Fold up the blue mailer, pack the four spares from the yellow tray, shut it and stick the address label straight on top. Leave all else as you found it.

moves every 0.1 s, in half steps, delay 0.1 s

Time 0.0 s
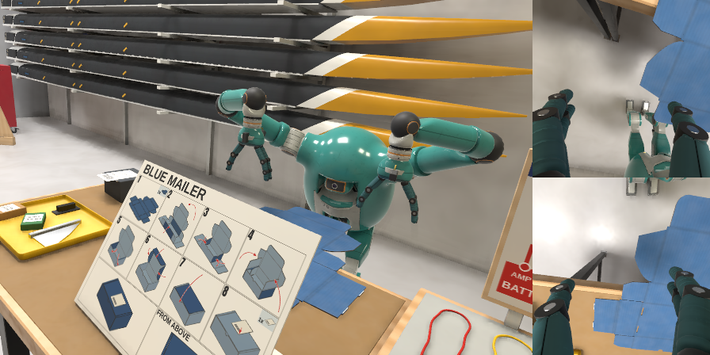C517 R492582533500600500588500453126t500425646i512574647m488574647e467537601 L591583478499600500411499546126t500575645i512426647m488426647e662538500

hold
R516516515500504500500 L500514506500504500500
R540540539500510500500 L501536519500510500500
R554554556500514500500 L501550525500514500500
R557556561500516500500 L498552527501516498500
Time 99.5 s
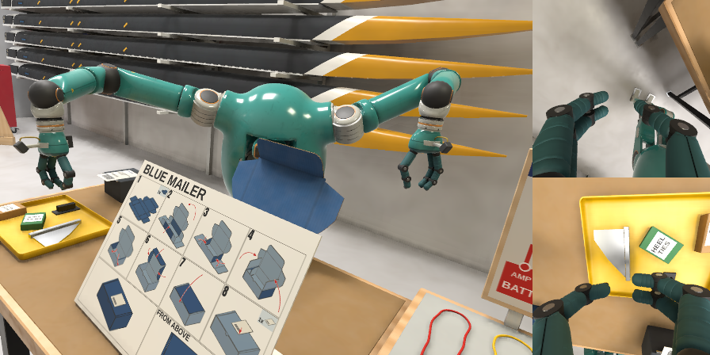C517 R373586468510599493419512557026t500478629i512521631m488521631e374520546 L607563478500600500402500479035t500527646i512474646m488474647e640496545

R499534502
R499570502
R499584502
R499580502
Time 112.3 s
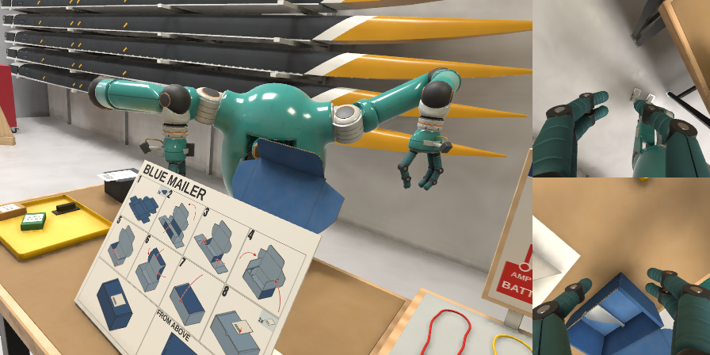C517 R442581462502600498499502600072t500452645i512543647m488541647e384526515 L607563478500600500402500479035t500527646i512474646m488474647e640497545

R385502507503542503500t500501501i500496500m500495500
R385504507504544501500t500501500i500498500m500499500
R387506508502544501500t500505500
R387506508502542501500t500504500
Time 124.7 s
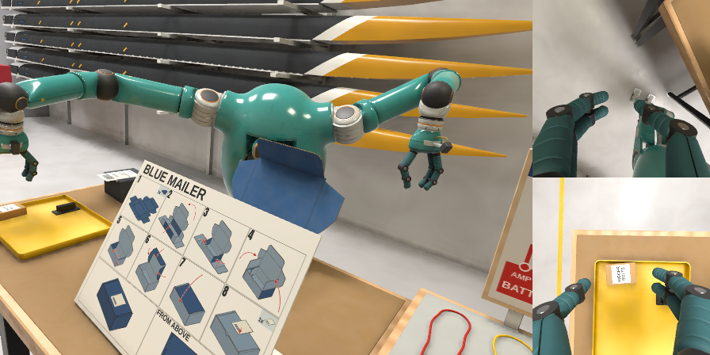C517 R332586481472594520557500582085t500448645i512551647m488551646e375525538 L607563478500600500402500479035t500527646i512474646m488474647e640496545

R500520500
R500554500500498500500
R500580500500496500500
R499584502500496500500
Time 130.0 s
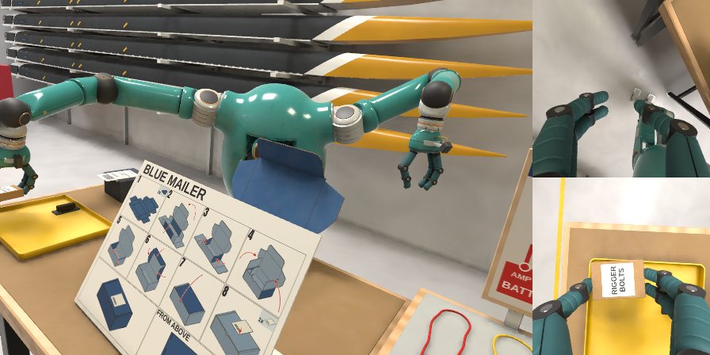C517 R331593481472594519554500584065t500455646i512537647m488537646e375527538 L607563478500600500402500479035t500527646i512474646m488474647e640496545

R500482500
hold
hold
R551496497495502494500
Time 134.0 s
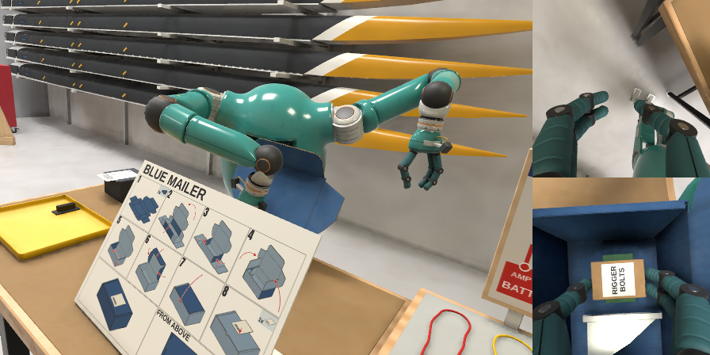C517 R489605463476594524569500572076t500449646i512542647m488542647e437534478 L607563478500600500402500479035t500527646i512474646m488474647e640497545

Rt500501500m500512500
Rt500502500m500508499
hold
hold
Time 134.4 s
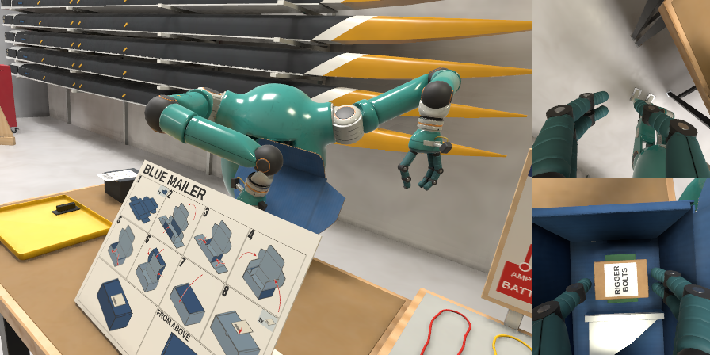C517 R489605463476594524569500572083t500450646i512548647m488552647e437534478 L607563478500600500402500479035t500527646i512474646m488474647e640497545

Rm500502499
R500494500
R500482500m500500499
R500448500m500499500
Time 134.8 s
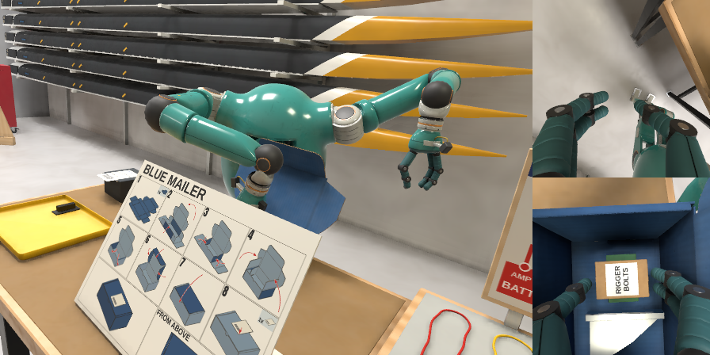C517 R489603463476594524569500572083t500450646i512548647m488552646e437533478 L607563478500600500402500479035t500527646i512474646m488474647e640497545

R498418501
R493408502500498500500m500498501
R484418504500494500500t500503500i500496500m500494501
R453442511498484493500t500511500i500488500m500487501
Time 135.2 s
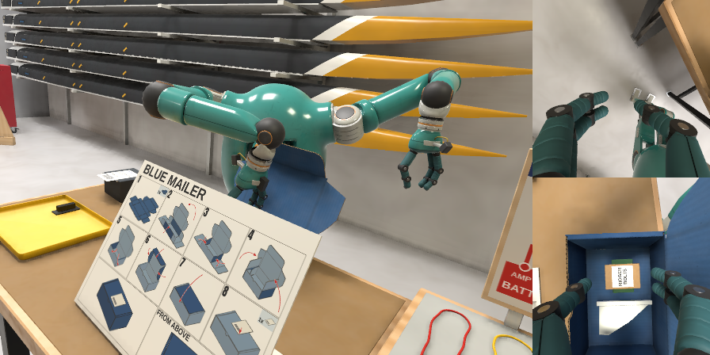C517 R488587464476594523568500573082t500450646i512548647m488551646e435525479 L607563478500600500402500479035t500527646i512474646m488474647e640497545

R417466519495472488500m500488500
R392486526494462484500t500508500i500488500m500488500
R384496530495458482500t500505500i500488500m500488500
R383500529495456482500t500511500i500488500m500488500
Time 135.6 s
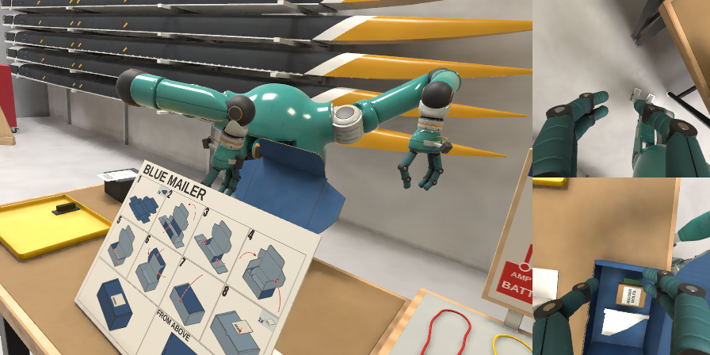C517 R470581468481597514550497587059t500460646i512536647m488537647e417520486 L607563478500600500402500479035t500527646i512474646m488474647e640497545

R381500529494456484500t500511500i500488500m500488500e382494600
R381500529494458484500t500512500i500494500m500494500e392490616
R381500529494458484500t500505500i500495500m500494500e405490628
R381502529496456486500t500506500
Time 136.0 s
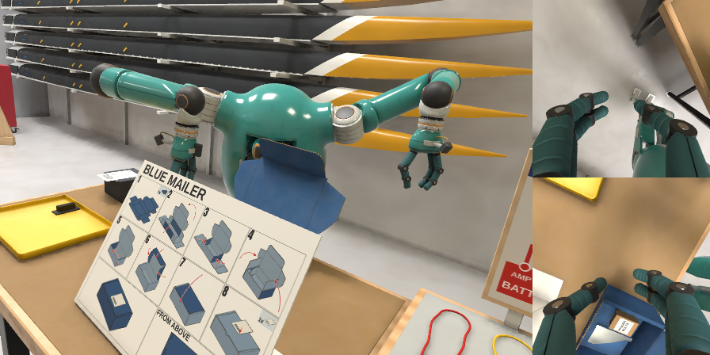C517 R441581476492600504515497599034t500473646i512524647m488525647e385519516 L607563478500600500402500479035t500527646i512474646m488474647e640496545

R381502527497456489500t500503499i500496499m500496499
R381504527498456491500t500503500i500499500m500498500
R383506527498456493500
R383508527499456496500i500501500
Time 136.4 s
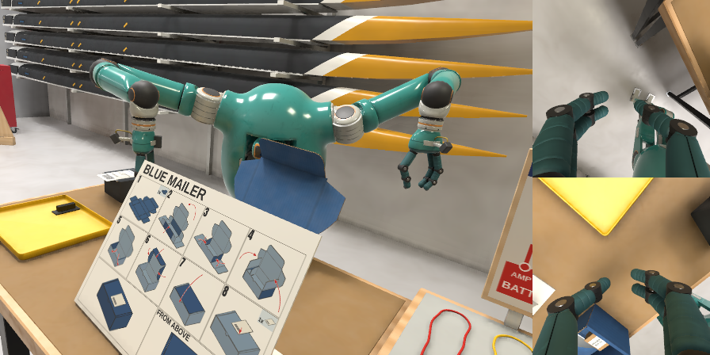C517 R416582483499600500482500598028t500477646i512521647m488522647e376515544 L607563478500600500402500479035t500527646i512474646m488474647e640496545

R381508527499454498500
R381508527500454500500
R381508527499454502500
R384510525499456502500
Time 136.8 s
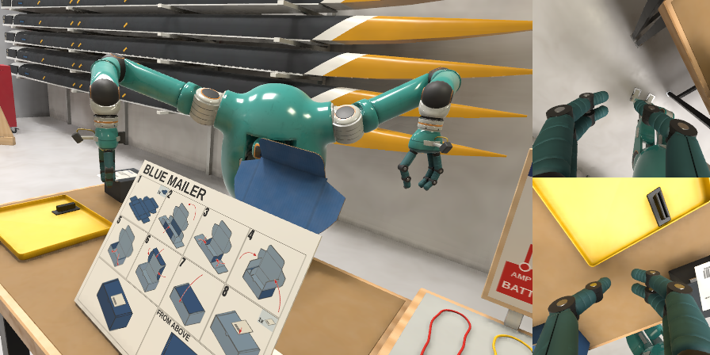C517 R390584489500600500451500587027t500477646i512522646m488522647e376511561 L607563478500600500402500479035t500527646i512474646m488474647e640496545

R384510525500456500500e503496539
R384510525500454500500
R390508525499458502500
R432506519499474502500
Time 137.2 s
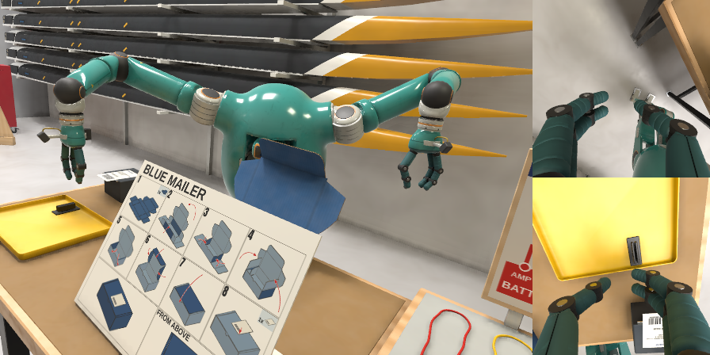C517 R365586495501600500426500567027t500477646i512522646m488522647e377510567 L607563478500600500402500479035t500527646i512474646m488474647e640496545

R477502506
hold
hold
hold
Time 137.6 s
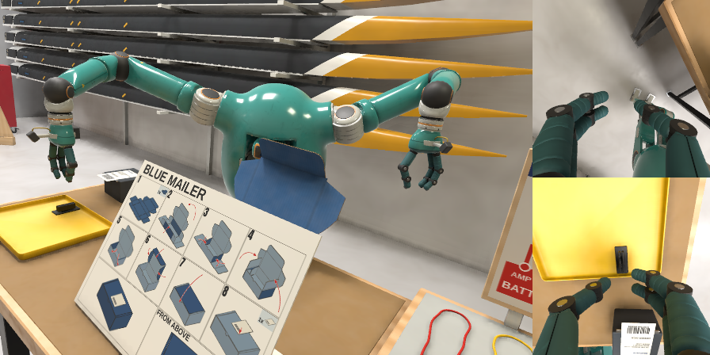C517 R362586496500600500423500564027t500477646i512522646m488522647e377510567 L607563478500600500402500479035t500527646i512474646m488474647e640496545

hold
R498536499500498500500
R496572499
R494586498
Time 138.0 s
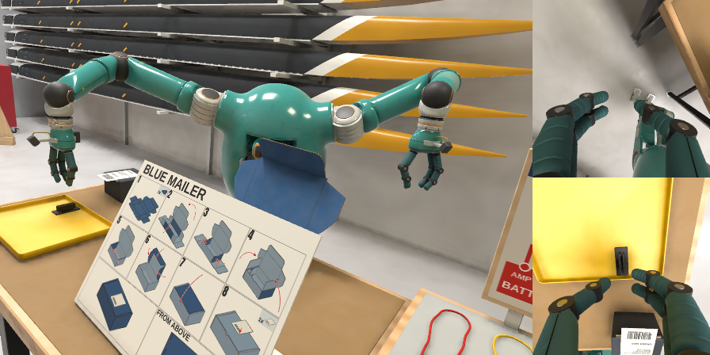C517 R362591496500600500422500563027t500477646i512522646m488522647e376511566 L608563478500600500402500479035t500527646i512474646m488474647e640496544

R496578501500498500500
R498564501
R500546500
R500524500
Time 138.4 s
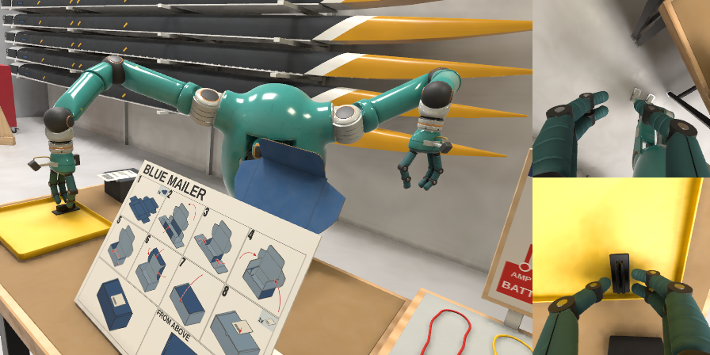C517 R361608496500600500422500562027t500477646i512522646m488522647e375514560 L607563478500600500402500479035t500527646i512474646m488474647e640496544

R500508500
hold
Rt500505500i500496500m500495500
Ri500495500
Rt500506500m500494500
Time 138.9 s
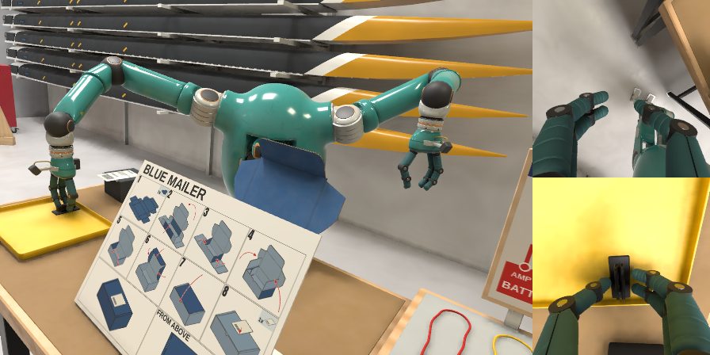C517 R361609496500600500422500562024t500479646i512520646m488520647e375514560 L607563478500600500402500479035t500527646i512474646m488474647e640496545

Rt500506500i500495500m500494500
Rt500506500i500495500m500494500
Rt500506500i500495500m500494500
Rt500500499i500495500m500499499
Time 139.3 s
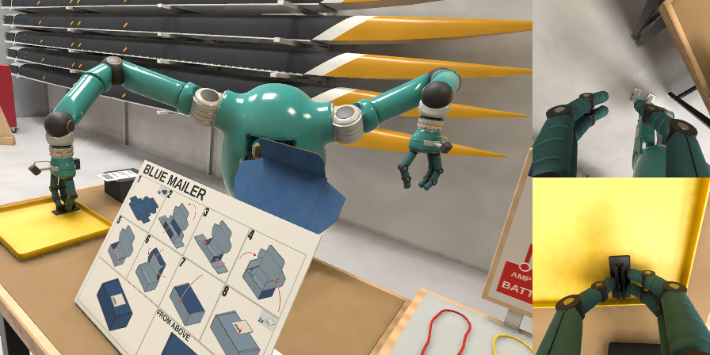C517 R361609496500600500422500562013t500485646i512515647m488515648e375514560 L607563478500600500402500479035t500527646i512474646m488474647e640496544

Rt500505498i500497499m500495498
Rt500510495i500493497m500491496
Rt500515494i500491496m500489496
Rt500513494i500491496
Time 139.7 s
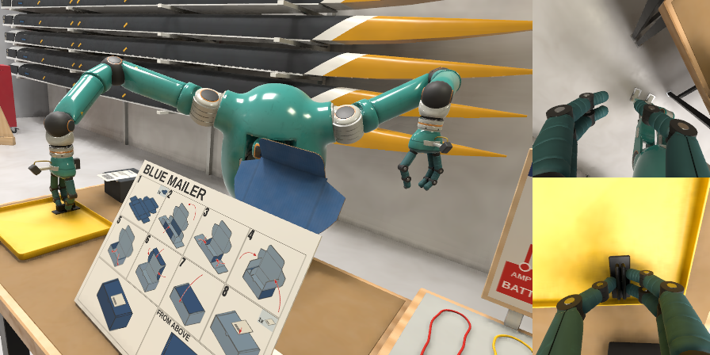C517 R361608496500600500422500562010t500486645i512514647m488513647e375514560 L607563478500600500402500479035t500527646i512474646m488474647e640496544

hold
hold
hold
R500498500
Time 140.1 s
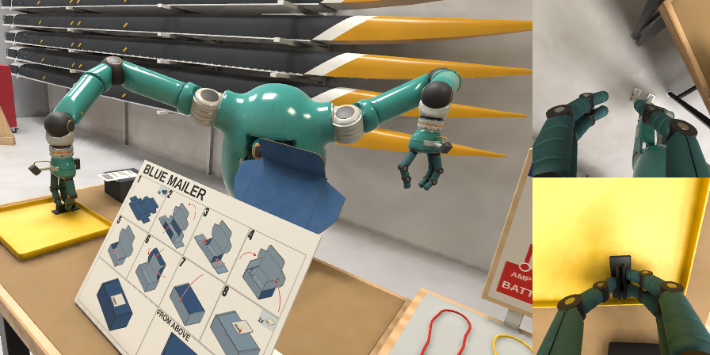C517 R361609496500600500422500562009t500487645i512513646m488512646e375514560 L607563478500600500402500479035t500527646i512474646m488474647e640496544

R500482500
R500464500
R500444500
R500430500
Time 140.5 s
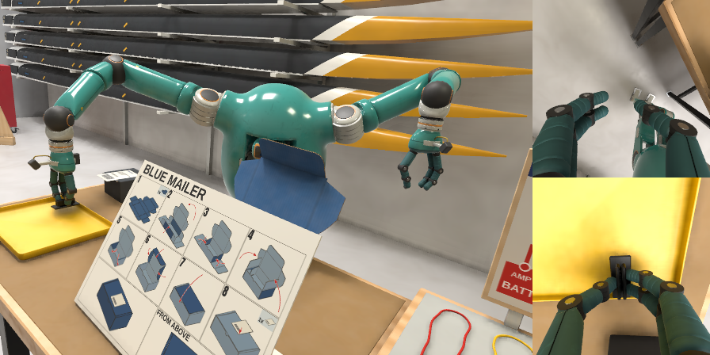C517 R361603496500600500422500562009t500487645i512513646m488512646e375513561 L607563478500600500402500479035t500527646i512474646m488474647e640496544

R498418499
R498418499
R500448500
R500482500
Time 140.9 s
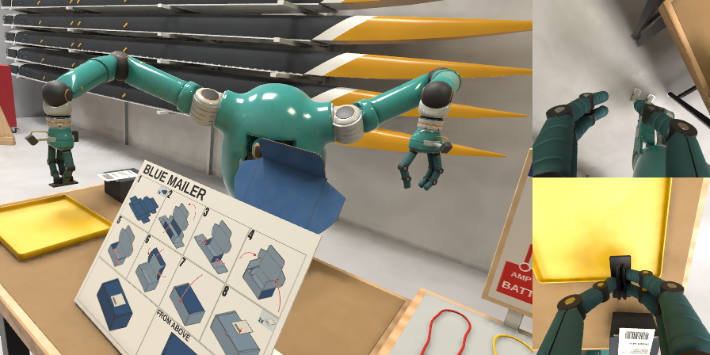C517 R361587496500600500422500562008t500487645i512513646m488512646e377510566 L607563478500600500402500479035t500527646i512474646m488474647e640496544

Ri500493498m500490496
hold
R507500498
R549498483
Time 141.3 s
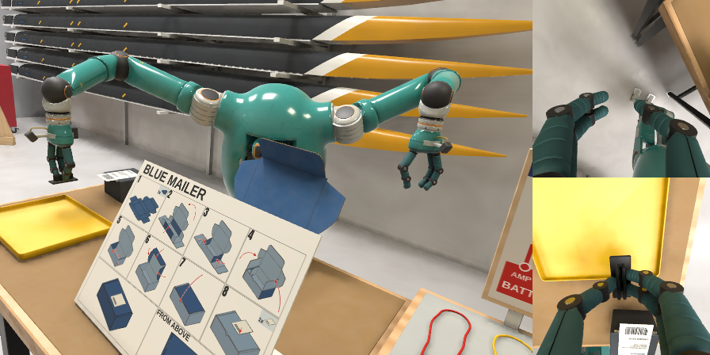C517 R361586496500600500422500562008t500487645i512513646m488512646e377510566 L607563478500600500402500479035t500527646i512474646m488474647e640496544

R591494467500502500500
R612492461
R614490461500502500500
R614492461500502500500
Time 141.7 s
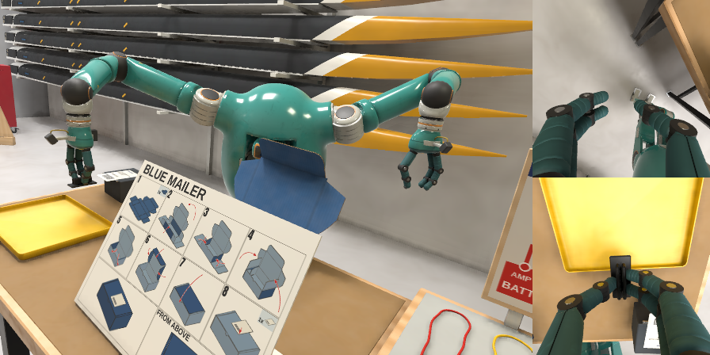C517 R380585489500600500422500563008t500487645i512513646m488512646e376511562 L607563478500600500402500479035t500527646i512474646m488474647e640496544

R612492461500502500500
R612492461
R612492461501502498500e507514421
R612492461501504498500
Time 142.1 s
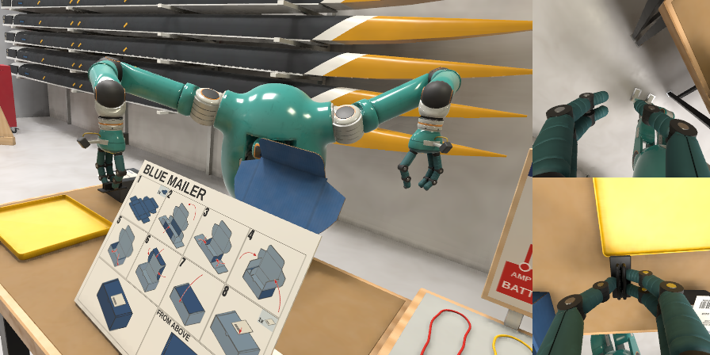C517 R408583479500600500424500564008t500487645i512513646m488512646e375516545 L607563478500600500402500479035t500527646i512474646m488474647e640496544

R613490459
R612494461500502500500
R612496461500502500500
R614496461
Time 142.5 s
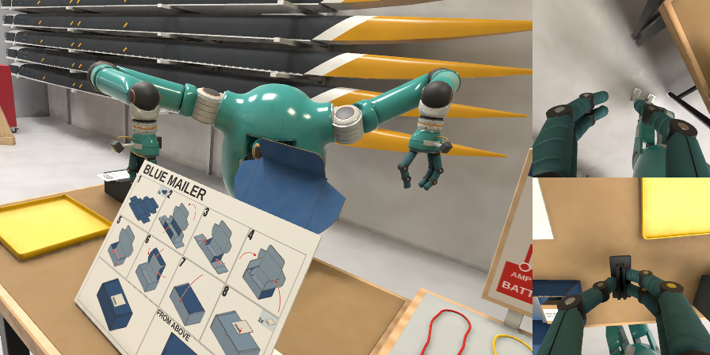C517 R429581470500600500425500566008t500487645i512513646m488512646e379518529 L607563478500600500402500479035t500527646i512474646m488474647e640497545

R612496461501502498500e556508404
R612498461e565504409
R614500461498502499500
R614500461498504499500
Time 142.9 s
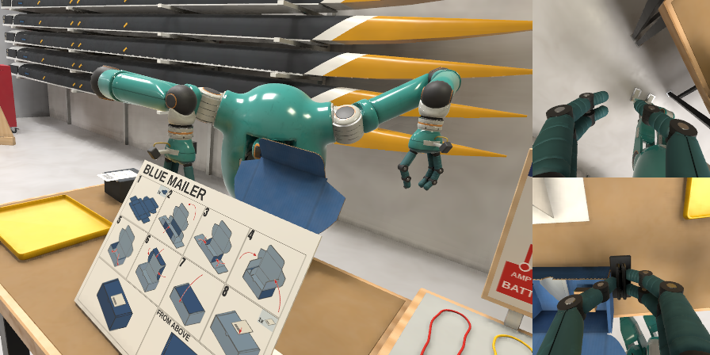C517 R454581461500600500425500567008t500487645i512513646m488512646e391520507 L607563478500600500402500479035t500527646i512474646m488474647e640496544

R612500461
R612500461
R614500461500502500500
R612500461e605498448
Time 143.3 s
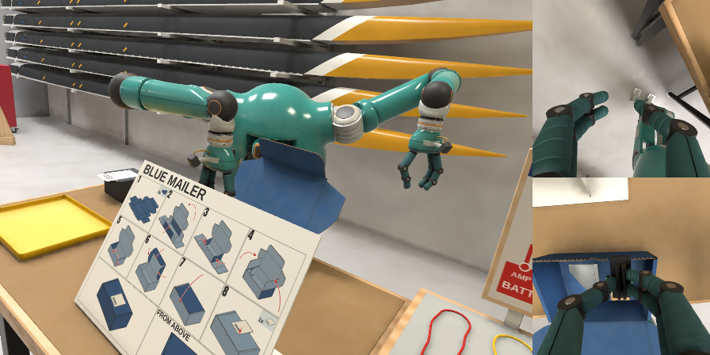C517 R478581452500600500427500568008t500487645i512513646m488512646e410523490 L607563478500600500402500479035t500527646i512474646m488474647e640496544

R608504461498502499500
R586520470
R563538479
R533562487
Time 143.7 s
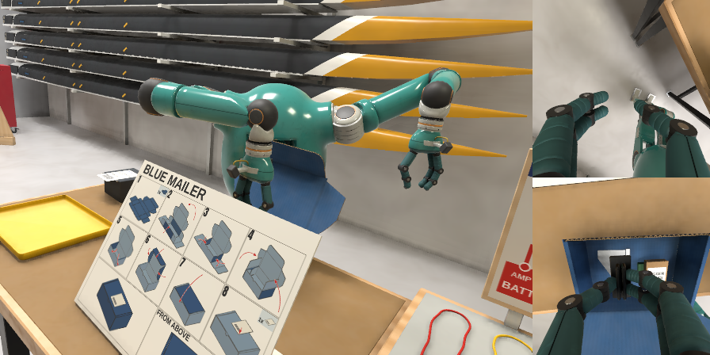C517 R499584444500600500428500569008t500487645i512513646m488512646e432524480 L608563478500600500402500479035t500527646i512474646m488474647e640496544

R512580495
R501586498
R500582500t500510496i500495499m500492497
R499564502t500504499i500498500m500497499
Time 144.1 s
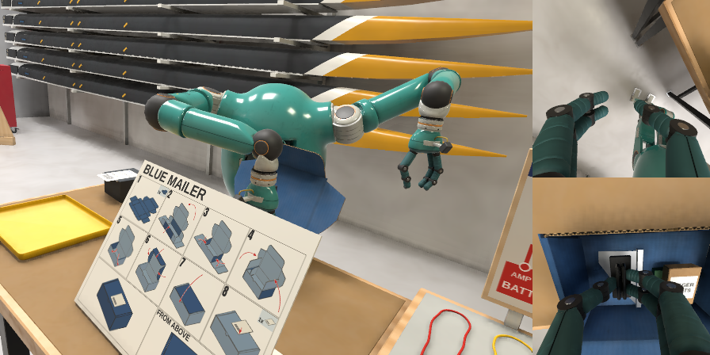C517 R502601443500600500428500569008t500487645i512513646m488512646e437532478 L607563478500600500402500479035t500527646i512474646m488474647e640496544

R499544502t500499500i500501500m500501500
R500520500t500498500i500502500m500502500
R500506500t500497500i500504500m500504500
Rt500496499i500505500m500505500
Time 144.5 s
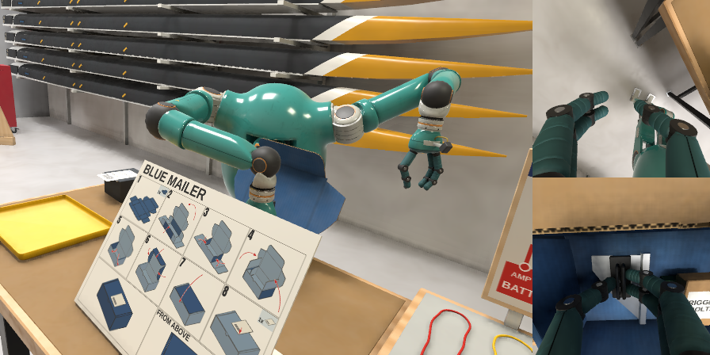C517 R502608443500600500428500569012t500484646i512514646m488514646e437538478 L607563478500600500402500479035t500527646i512474646m488474647e640496545

Rt500495499i500508500m500507500
R498494499t500496500i500508501m500508501
R498480499i500508501m500507501
R500446500i500502501m500503501
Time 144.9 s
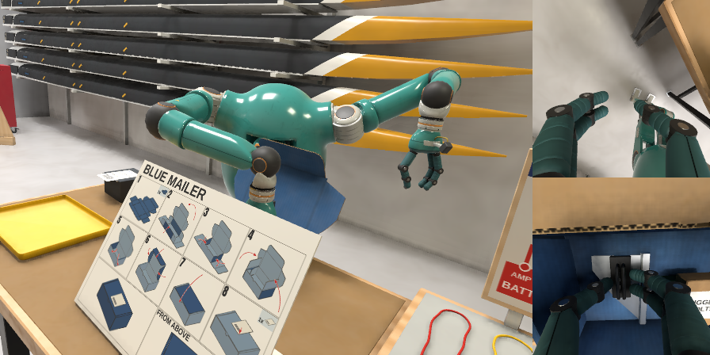C517 R502608443500600500428500569023t500480645i512521646m488520646e437538478 L607563478500600500402500479035t500527646i512474646m488474647e640496544

R499416502i500499500m500499500
R499404502500502500500
R494406505500504500500t500495500i500503500m500503500
R480416519499514498500t500494500i500504500m500505500
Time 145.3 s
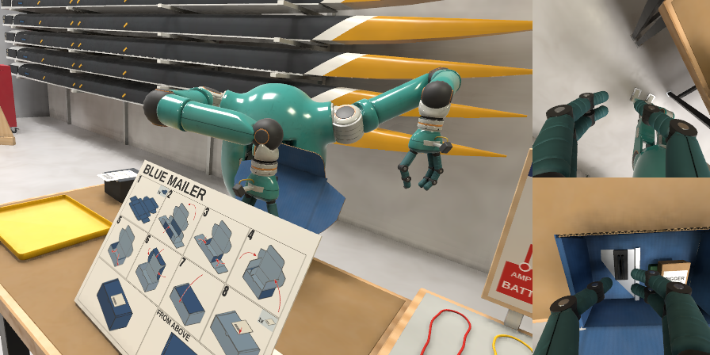C517 R502590443500600499428501570025t500479645i512521647m488521647e436530478 L607563478500600500402500479035t500527646i512474646m488474647e640496544

R461430538495528494500
R440446559494544492500e412460534
R425456576492554491500e393462549
R419460582490558491500e392464561
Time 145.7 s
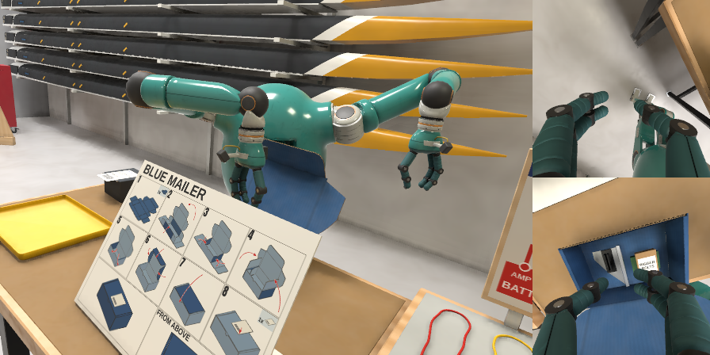C517 R490575456505600493453509588035t500473645i512525647m488526647e418518486 L607563478500600500402500479035t500527646i512474646m488474647e640496545

R418460580491556489500e400468570
R415460568493548488500e399472585
R408462556494536486500
R401460537495520482500
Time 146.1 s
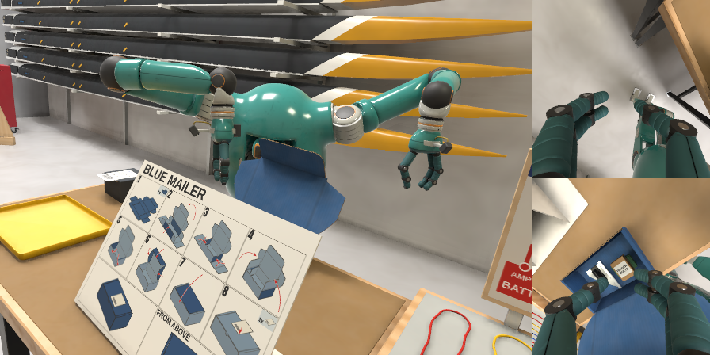C517 R472566471510598482487519597035t500473645i512525647m488526647e396512505 L608563478500600500402500479035t500527646i512474646m488474647e640496545

R396460519494504477500
R391458503495492475500
R387458493495484475500
R386458489493480475500
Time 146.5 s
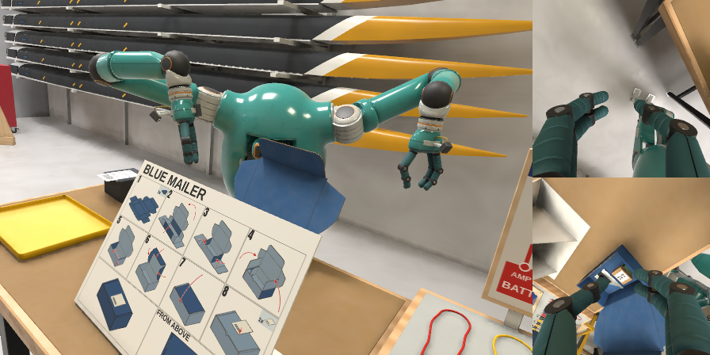C517 R449557473528594479488525596035t500473645i512525647m488526647e379512535 L607563478500600500402500479035t500527646i512474646m488474647e640496545

R394460491492480477500
R435474495494486486500
R478492497
R499500498
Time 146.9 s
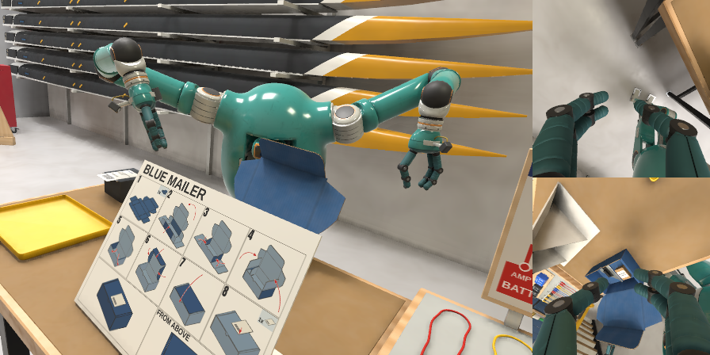C517 R434551472540589478482531593035t500473645i512525647m488526647e376511549 L607563478500600500402500479035t500527646i512474646m488474647e640496545

hold
hold
B499502498
B498505494
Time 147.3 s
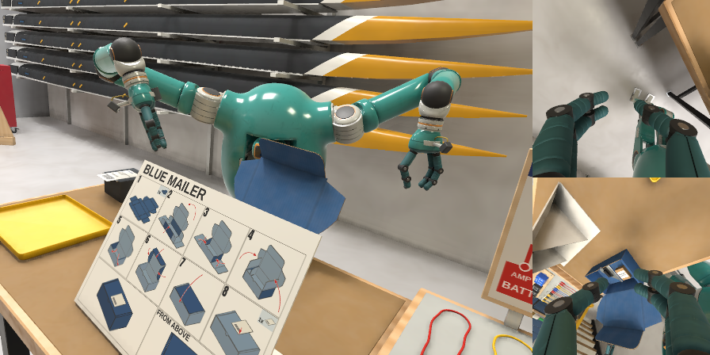C517 R434551472540589478482531593035t500473645i512525647m488526647e376511550 L607563478500600500402500479035t500527646i512474646m488474647e641496544

B496510489
B495514485
B494518480
B492521476
